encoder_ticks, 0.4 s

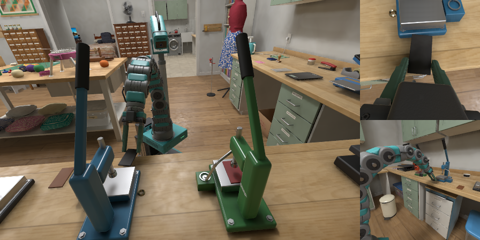R joints 41 3 5 18 -19 19 14, 438 -481 843, 36 -53 -77, -83 -56 0, 44. Torso joints 204. Camera 908 -711 1237, -59 63 -50, 75 66 -5
2517,2085,2101,2258,1837,2266,2212,44,204

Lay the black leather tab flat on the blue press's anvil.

2480,2092,2146,2227,1826,2291,2083,34,204
